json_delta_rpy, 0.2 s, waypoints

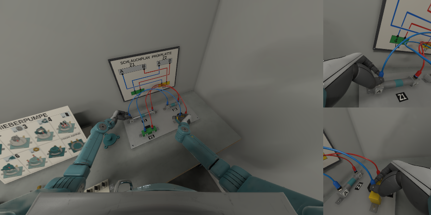R 560 -133 73, 74 34 -58, 43 -90 1, 0, tips 17 37 123, 17 59 126, 7 45 63. L 556 231 75, 38 -71 -59, -88 -48 2, 0, tips 17 -37 124, 17 -59 126, 7 -45 63. Base. Head 0 49. Camera 98 0 688, 66 0 -75, 0 -100 0

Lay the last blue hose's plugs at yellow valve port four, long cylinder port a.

{"right": {"position": {"x": 0.0, "y": 2.0, "z": 2.0}, "rotation": {"roll": -0.5, "pitch": 2.6, "yaw": -1.0}, "thumb": {"thumb_x": -0.1, "thumb_y": -1.1, "thumb_z": 0.0}, "index": {"index_x": 0.1, "index_y": 1.1, "index_z": 0.0}, "middle": {"middle_x": 0.0, "middle_y": 0.0, "middle_z": -0.5}}, "left": {"position": {"x": -2.0, "y": -2.0, "z": 2.0}, "rotation": {"roll": 2.6, "pitch": 1.7, "yaw": -1.5}, "thumb": {"thumb_x": 0.4, "thumb_y": 0.1, "thumb_z": 0.1}, "index": {"index_x": 0.5, "index_y": -0.1, "index_z": 0.0}, "middle": {"middle_x": 0.0, "middle_y": 0.0, "middle_z": 0.1}}, "base": {"forward": 0.2, "left": -0.2, "turn_left": 0.0}, "head": {"pan": -0.9, "tilt": -0.3}}
